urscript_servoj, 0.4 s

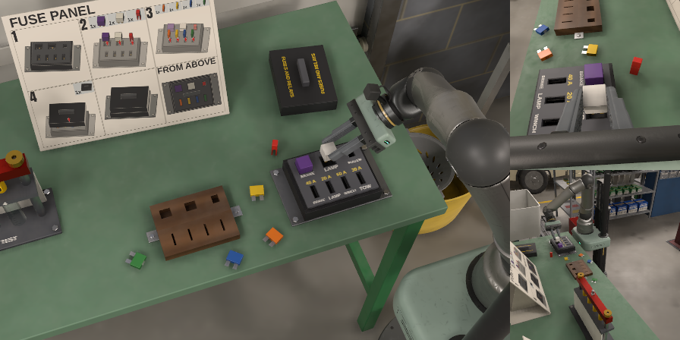R joints 101 -28 103 132 87 82 44, 384 264 908, 0 81 -58, 100 0 0, 27. Torso joints 376. Camera -322 696 2161, 48 -18 -86, -32 -95 2
servoj([1.7592, -0.4935, 1.7995, 2.3033, 1.5208, 1.4247, 0.7597])
rq_move(193)
set_torso([0.376])

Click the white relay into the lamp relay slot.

servoj([1.7872, -0.5163, 1.8278, 2.3029, 1.5273, 1.4373, 0.7424])
rq_move(216)
